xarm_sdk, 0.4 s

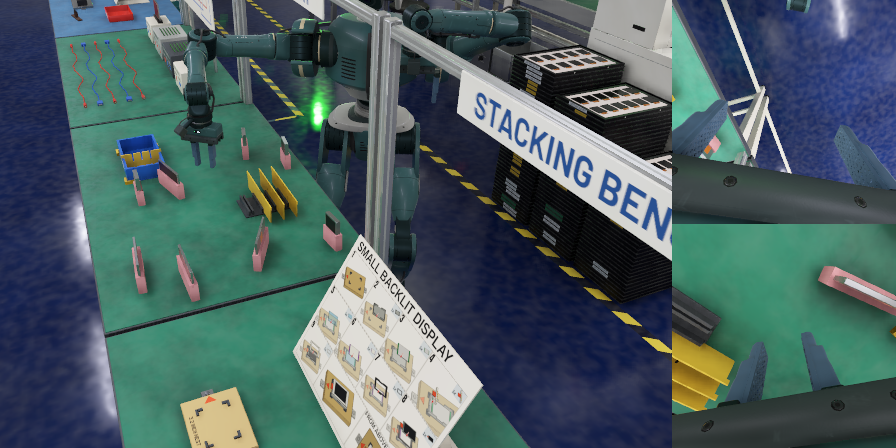R 455 -447 108, 0 -1 -100, -15 -99 1, 36. L 395 132 312, 0 0 -100, 0 100 0, 110. Base. Camera 2016 113 960, -83 -9 -55, -12 99 0
right.set_servo_cartesian([455.5, -447.1, 108.1, 179.7, 0.0, -8.7])
right.set_gripper_position(279)
left.set_servo_cartesian([395.1, 132.4, 312.2, 180.0, 0.1, -179.9])
left.set_gripper_position(850)
base.move(0.0, 0.0, 0.0)

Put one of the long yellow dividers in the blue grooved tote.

right.set_servo_cartesian([498.8, -363.7, 108.5, 179.8, -0.1, 8.3])
left.set_servo_cartesian([395.1, 132.5, 312.0, 180.0, 0.0, -179.9])
base.move(-0.1, 0.2, 0.0)
